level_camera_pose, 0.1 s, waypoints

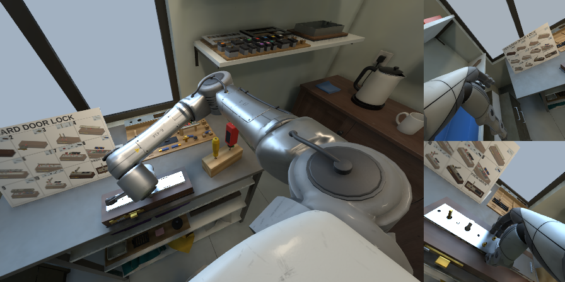R -246 588 319, -1 100 2, -39 -2 92, 45, tips 13 17 134, 26 77 135, 7 78 135, -11 46 61. L -618 196 -129, 0 100 0, 63 0 -78, 104, tips 9 10 133, 25 -112 135, 7 -113 135, -11 -113 131. Base. Head -39 46. Camera 662, 0 72 70, 100 0 0
R439647330499600502461498592045t500500500i500500500m500500500r500500500 L345549218500600500563500422104t500500500i500500500m500500500r500500500 B500500500 E500500

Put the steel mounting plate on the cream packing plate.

R439647330500600503460497592047t500499500i500501500m500501500r500499500 L346549218500600500563500422104 B499499500 E504500
